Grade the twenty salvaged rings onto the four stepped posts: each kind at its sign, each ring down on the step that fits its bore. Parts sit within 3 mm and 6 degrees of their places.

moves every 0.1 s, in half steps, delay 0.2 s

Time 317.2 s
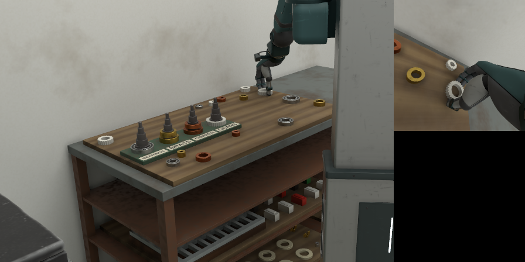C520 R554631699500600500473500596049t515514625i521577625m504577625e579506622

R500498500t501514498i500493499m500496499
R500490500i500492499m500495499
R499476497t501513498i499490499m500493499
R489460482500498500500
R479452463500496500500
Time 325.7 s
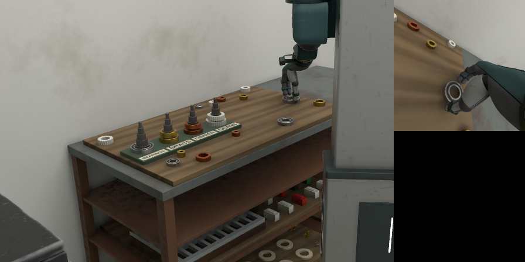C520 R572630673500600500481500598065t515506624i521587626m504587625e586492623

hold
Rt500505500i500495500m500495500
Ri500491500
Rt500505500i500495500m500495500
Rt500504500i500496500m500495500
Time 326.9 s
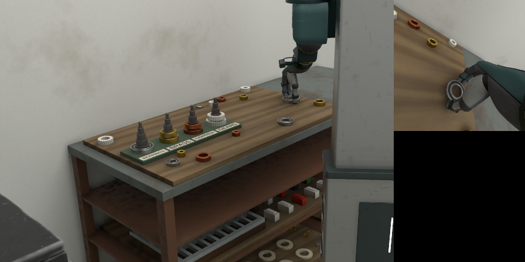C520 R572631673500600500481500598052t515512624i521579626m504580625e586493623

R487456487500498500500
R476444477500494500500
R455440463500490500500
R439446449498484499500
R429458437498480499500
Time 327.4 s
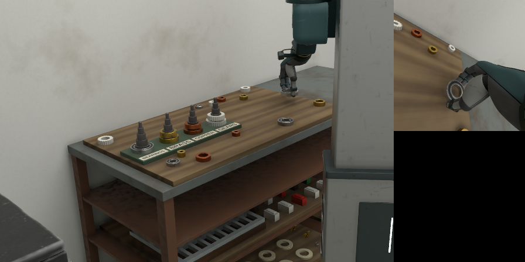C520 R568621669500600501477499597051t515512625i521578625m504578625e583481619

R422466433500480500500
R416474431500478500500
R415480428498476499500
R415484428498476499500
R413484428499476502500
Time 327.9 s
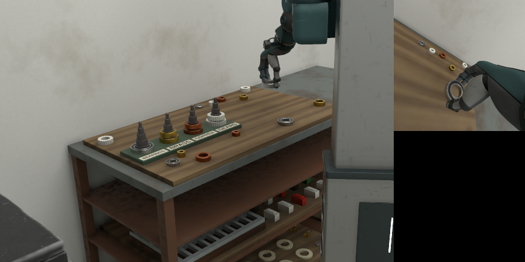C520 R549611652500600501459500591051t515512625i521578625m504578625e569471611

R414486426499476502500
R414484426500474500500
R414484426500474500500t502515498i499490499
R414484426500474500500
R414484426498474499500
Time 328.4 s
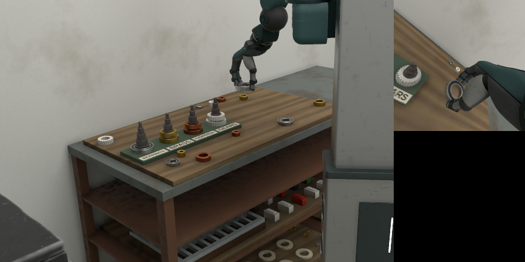C520 R527607633500600501439500579051t515512625i521578625m504578625e555467599

R414484426498474499500
R414484426499474502500
R414484426499476502500
R414484426499476502500
R414484424500476500500
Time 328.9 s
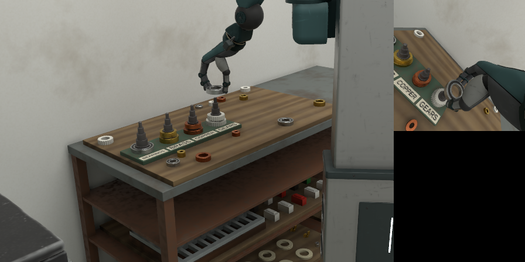C520 R505603614500600500422500562050t516513624i521579625m504578625e544464585

R416484424500476500500
R416484424500478500500t500514499
R415482426499480502500
R416484424499480502500
R418486425500480500500
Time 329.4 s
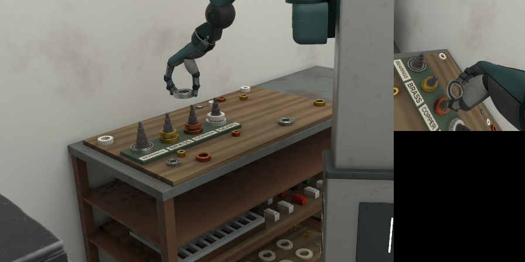C520 R482599595500600500410500543051t516513625i521578625m504578625e536463571

R419490428500480500500
R429504435499484502500
R442520446499488502500
R465542467
R484562484500496500500
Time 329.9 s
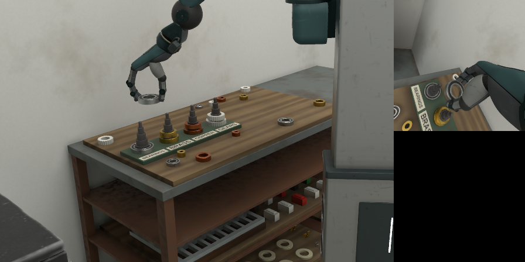C520 R461598577500600500404500527051t515513625i521578625m504578625e529468561

R496576494
R501576498
R503558499
R502534501
R502514501
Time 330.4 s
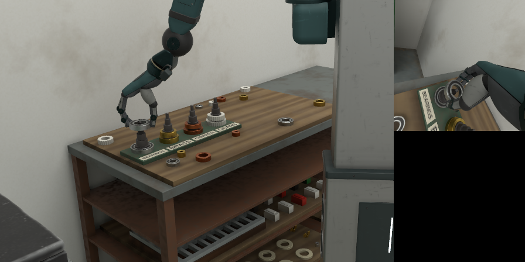C520 R458615573501600500403501525051t515513625i521578625m504578625e522483561

hold
R500500500
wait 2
R500500500
R500504500
R501508498
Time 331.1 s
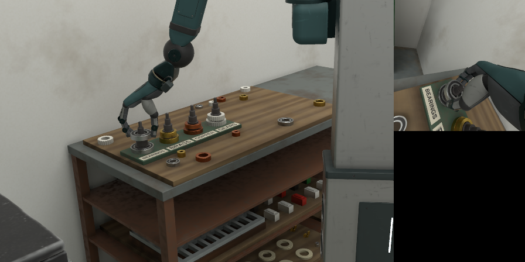C520 R458619574500600500403500525051t515513625i521578625m504578625e522486561

R503508499
R502508501
R500510500
R500510500t499514498
R500510500
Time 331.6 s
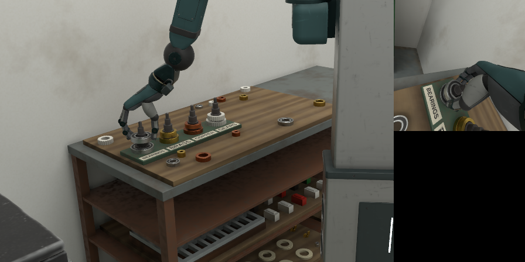C520 R458621573500600500403500525051t515513625i521578625m504578625e521488561

R500510500
R500508500
R500504500
hold
R502500501
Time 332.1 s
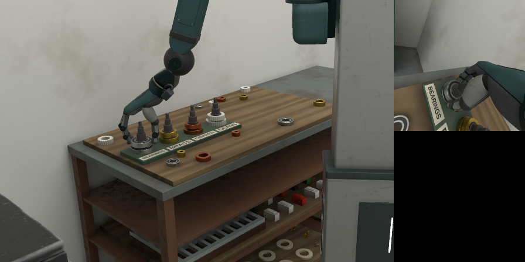C520 R458624573500600500403500525051t514513625i521578625m504578625e521490561

Rt502514498
Rt501511499i500492499m501497500
Rt500504500i500497500m500499500
Rt499499500i500501500m500501500
Rt499497500i500503500m500503500
Rt500496500i500504500m500504500
Rt500497500
Rt500499500i500503500
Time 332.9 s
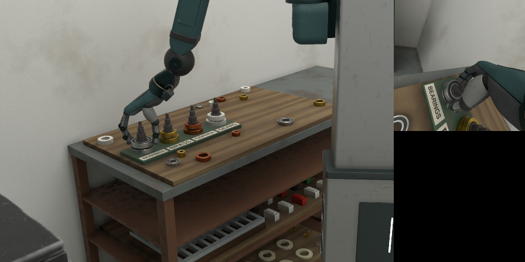C520 R458624573500600500403500525055t514510624i521581626m504580625e521490561

R500500500t501501500m500501500
R500498500t501497500i500505500m500505500
R500488500t501497500
R500474500t500505500i500496500m500497500
R500450500t500506500i500496500m500497500
R497432503t500504500i500497500m500496500
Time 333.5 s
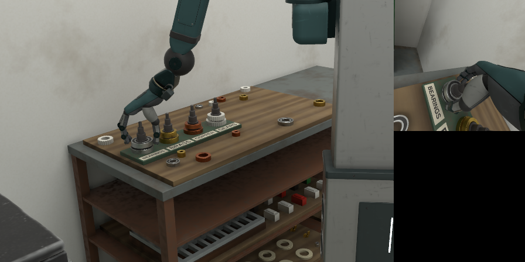C520 R458622573500600500403500525065t515506625i521587626m504587625e521488561

R488428511500502500500t500502500i500499500
R475438523500504500500t500506500i500496500m500497500
R457458538500506500500t500501500i500499500m500499500
R443482550500506500500t500507499i500495499m500497500
R430504561500506500500t500498500i500500499m500499500
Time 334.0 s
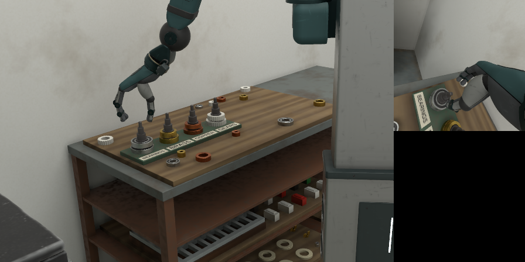C520 R454606577500600500404500527052t515514625i521581626m504581625e525477562

R426522568500506500500t500498500
R429536564500506500500i500502500
R438548557499506502500
R454560541501504503500
R471564528501502503500
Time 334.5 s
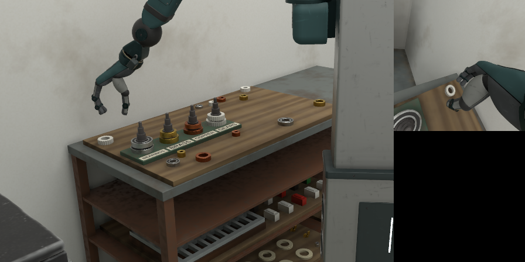C520 R435610593501600500405501532051t515514624i521580625m504580625e522497568

R486552516
R495534507
R499518502
hold
hold
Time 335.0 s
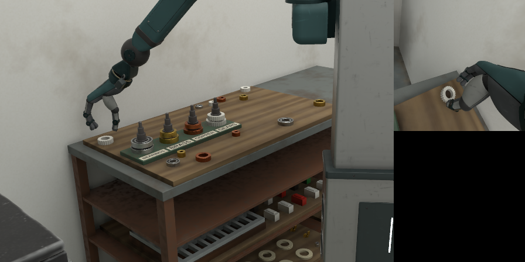C520 R429623598500600500406500534052t515513624i521581625m504580625e522515569

hold
R500514500
R500526500
R500530500
R500526500
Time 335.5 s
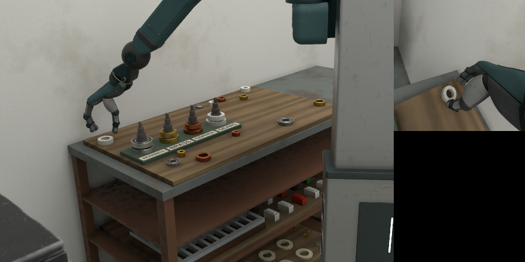C520 R429626598500600500406500534052t515513624i521581625m504580625e522518569

R501518498
R501510498
R500504500
hold
hold
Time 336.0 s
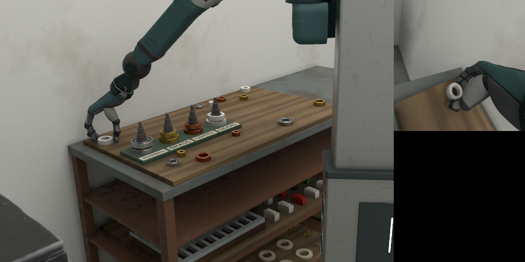C520 R429631598500600500406500534052t515513624i521581625m504580625e523524569

Rt500505500i500494500m500495500
Ri500490500
Rt500505500i500495500
Rt500505500i500496500m500495500
Rt500499500i500501500
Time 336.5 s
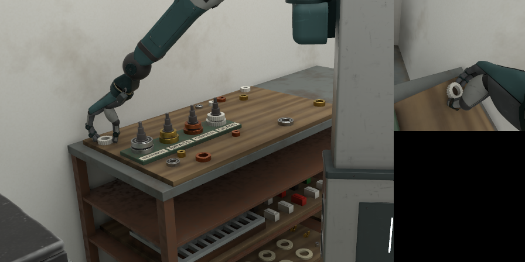C520 R429631598500600500406500534042t515517625i521573625m504575625e523524569

Rt500501500i500499500m500501500
Rt501506499i500496500m500501500
Rt501512498i500493499m500499499
Rt501514498i500491499m500496499
R502490501i499490498m500495499
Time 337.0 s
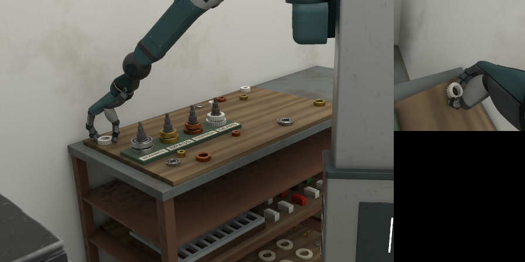C520 R429631598500600500406500534039t515520624i521573625m504574625e523524569

R506476502t501512498
R520460505500502500500i499490498
R539450509500504500500
R564450516500506500500
R586456521499508497500
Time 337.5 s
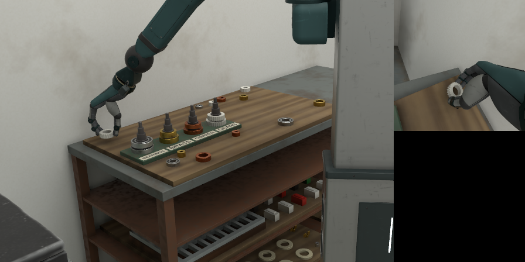C520 R433623599499600500406499535037t515520624i521572625m504572625e522510570

R595466524499510497500
R599472526500510500500
R599474526501512498500
R601474526499512497500
R600474528499514497500
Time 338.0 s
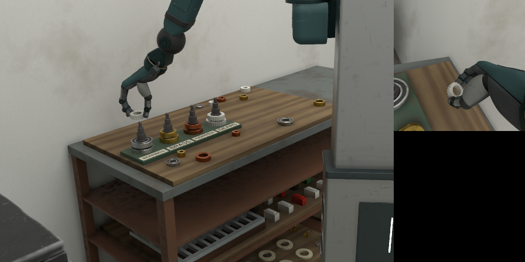C520 R458614606499600500410499544037t515520624i521572625m504572625e527486576

R600474528499514497500
R600474528501514498500
R600474528501514498500
R600474528501516498500
R598474528498516499500
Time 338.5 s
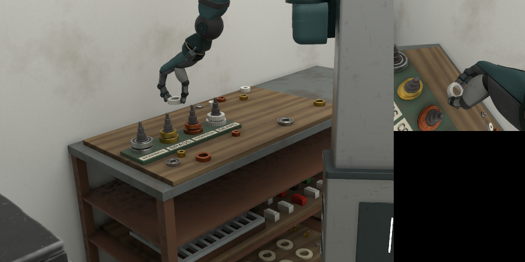C520 R485606612499600500416499555037t515520624i521572625m504572625e537471583

R589478524498516499500
R577486522501514498500
R555504517501510498500
R534524512500506500500
R517546506
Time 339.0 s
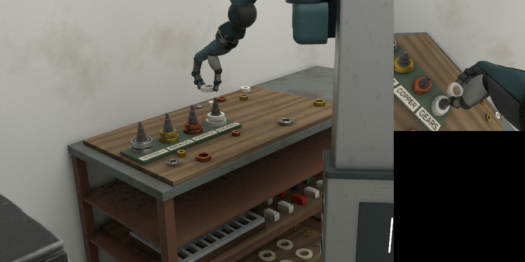C520 R506602618499600500424499565037t515520624i521572625m504572625e546464588

R505556504
R501546503500500500500
R502532501
R502516501500500500500
hold
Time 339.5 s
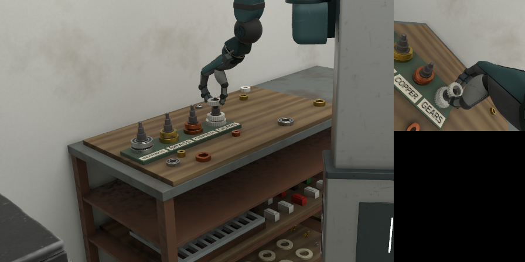C520 R508614619500600500425500566037t515520624i521572625m504572625e543474593

hold
Rt500513497
R501500498
R503504499
R503508499
R500510500
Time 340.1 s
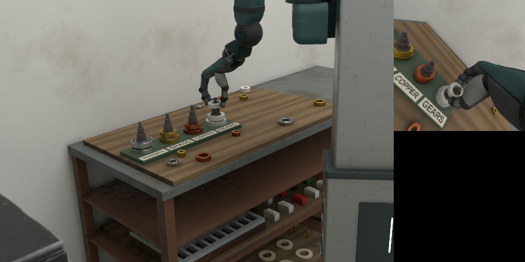C520 R508615619500600500425500566037t514520624i521572625m504572625e543475593

R500510500
R500510500
R502510501
R502512501
R500512500
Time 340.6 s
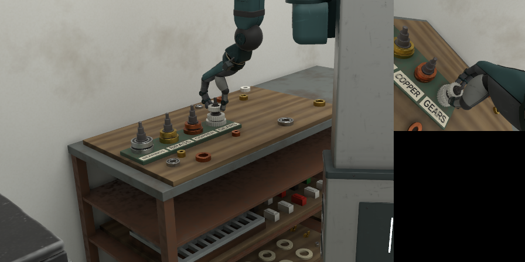C520 R508618619500600500425500566037t514520624i521572625m504573625e542478594

R500510500
R502506501
hold
hold
Rt501509499i500493499m500497500
Rt500503500i500498500m500499500
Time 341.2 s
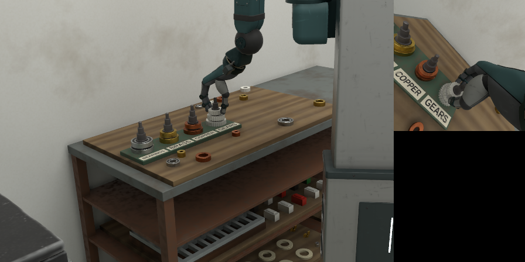C520 R508620619500600500425500566037t515520624i521572625m504573625e542480594

Rt500499500i500501500m500501500
Rt500497500i500503500m500503500
Rm500503500
R500500500
R500498500t500495500i500505500m500505500
R500488500i500505500m500505500
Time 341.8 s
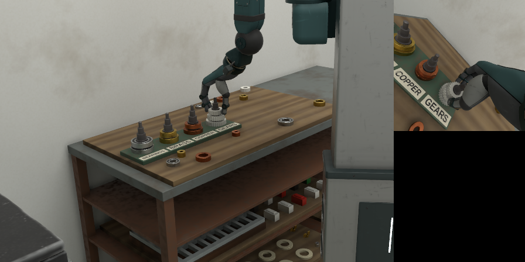C520 R508620619500600500425500566043t515517624i521575625m504576625e542480594

R504476501t501500500i500501500m500501500
R514460507500504500500t500502500
R530454512500508500500
R549460523500512500500t500501500
R569474534500518500500
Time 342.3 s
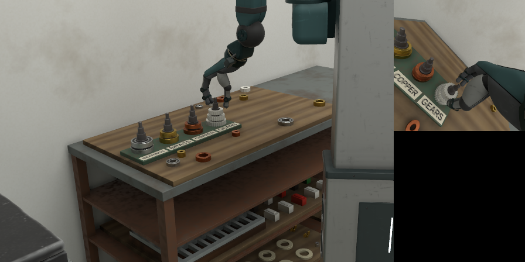C520 R511612620500600500427500569047t515516624i521578625m504578625e545473594

R585488542498522499500
R594500545500524500500
R598512547500526500500
R600518547501526498500
R601520550501526498500
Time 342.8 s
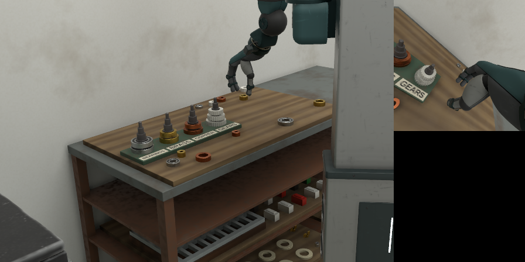C520 R533610630499600500443500582046t515516624i521577625m504578625e558469603

R599522549500528500500
R599522549500528500500
R600522547501526498500
R602522548501526498500
R602522548501526498500
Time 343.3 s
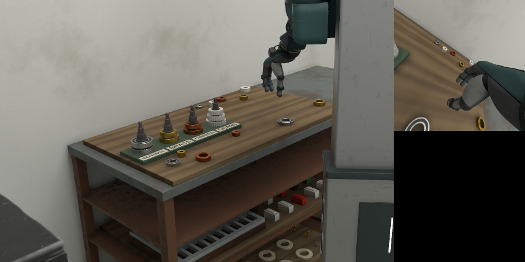C520 R559616643500600500465500594046t515516624i521577625m504578625e574475614

R603522546500526500500
R600522547500526500500
R591520542500522500500
R579516536503518499500
R557510524501514498500
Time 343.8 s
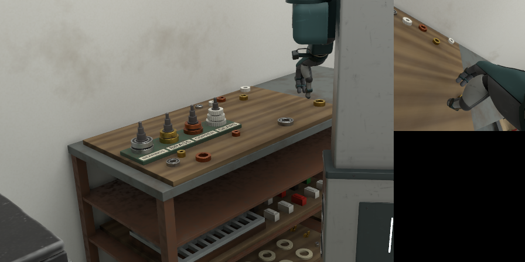C520 R584622656500600499489500599046t515516624i521577625m504578625e592481621

R537506515500508500500
R519504507
hold
hold
hold
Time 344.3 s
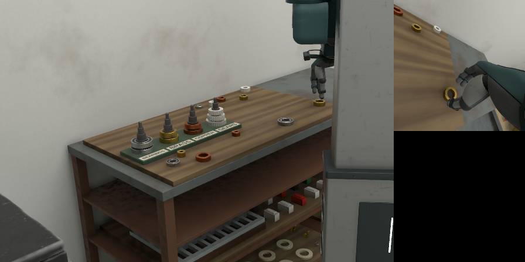C520 R593624659500600500495500600046t515516624i521577625m504578625e598483622

R502512501500500500500
R500526500
R500530500
R500526500
R500518500
R501510498
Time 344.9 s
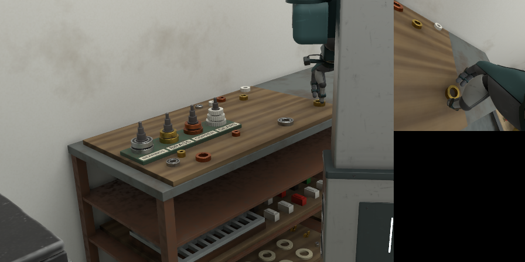C520 R593629659500600500495500600046t515516624i521577625m504578625e598489624

R500504500
hold
hold
Rt500506500i500495500m500494500
Rt500510500m500490500
Rt500506500i500495500m500495500
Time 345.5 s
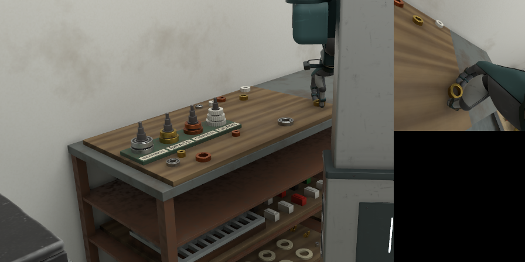C520 R593631659500600500495500600046t515516624i521577625m504578625e598490624

Rt500499500i500495500m500495500
Ri500495500m501500500
Rt500504499i500498499m500498499
Rt501511498i499496499m500497499
Rt501513498i499495499
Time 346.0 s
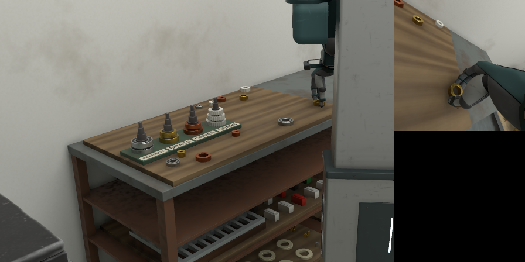C520 R593631659500600500495500600035t515520624i521569626m504570625e598490624

R500498500t501508499i500495499
R500488500i500494499m500496499
R497474497t500507499
R479460486500494500500
R458452475500490500500
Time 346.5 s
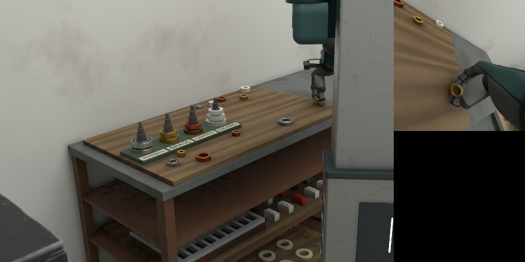C520 R593629659500600500495500600031t515523624i521570625m504569625e598487623

R435454461500484500500t500510498
R416464450500478500500t500511498i500494499m501496499
R406472447500474500500t501513497i499493498
R403476445500474500500
R401478443500472500500t501513497i499492498m500494498
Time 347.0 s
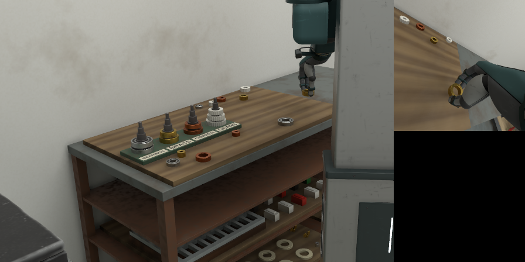C520 R577618650500600500481500598031t515523624i521569625m504569625e585476618

R402480441498472499500
R401478443499472502500
R399478442499472502500
R399478442499470502500
R401478443500470500500
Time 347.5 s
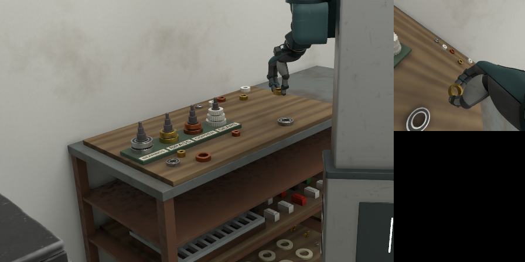C520 R552612635500600501456500590030t515524624i521569625m504569625e567470609

R401478443500470500500
R400478440497472501500
R400478440497472501500
R400478440499472502500
R402476441499474502500
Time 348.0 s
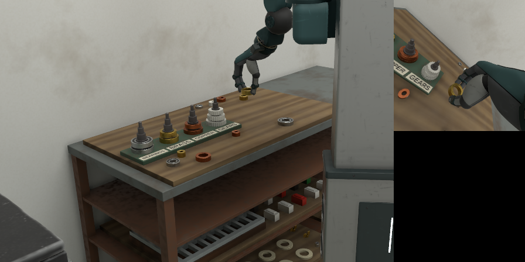C520 R527606620500600500434500575030t515524624i521569625m504569625e551465595

R402476441499474502500
R402478441500474500500
R402478441500476500500
R402478441499478502500
R404478441499478502500
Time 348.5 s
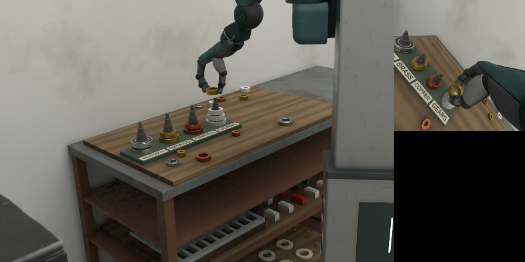C520 R501600605500600500417500556030t515524624i521569625m504569625e542461580

R408486443500480500500
R418500449500482500500
R442522461499488502500
R464542475499494502500
R485562488
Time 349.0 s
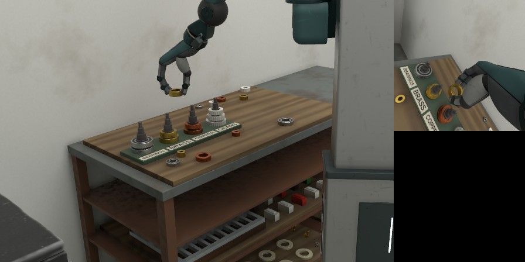C520 R478598591501600500408500540030t515524624i521569625m504569625e534464570

R496570494
R501558498
R500536500
R500516500
hold
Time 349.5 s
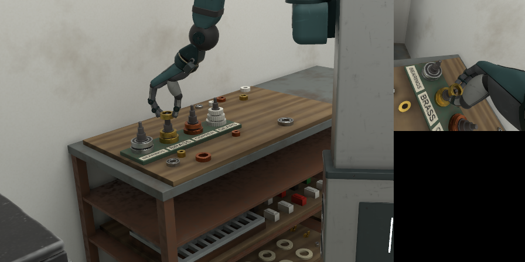C520 R475613589500600500408500538030t515524624i521569625m504569625e528477571

hold
hold
R503500499
R503502499
R501506498
R501508498
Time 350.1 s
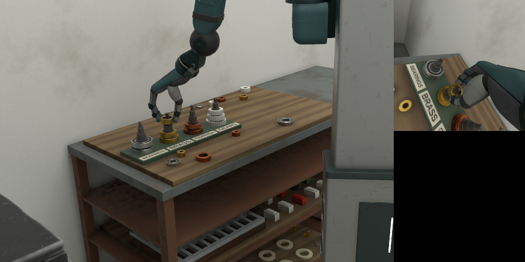C520 R475615588500600500408500538030t515524624i521569625m504569625e528478571

R500510500t500513497
R500510500
R500510500
R500510500
R500510500
